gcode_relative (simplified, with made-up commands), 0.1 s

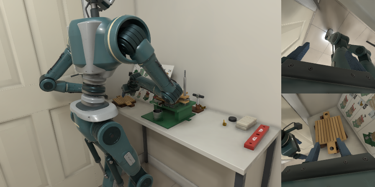R 289 189 862, 14 72 -68, 98 -19 0, 52. L 119 270 716, -3 -11 -99, 29 -95 9, 110. Base. Camera -377 -803 1239, 59 75 -30, 77 -63 -7

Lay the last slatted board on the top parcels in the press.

G4 P0
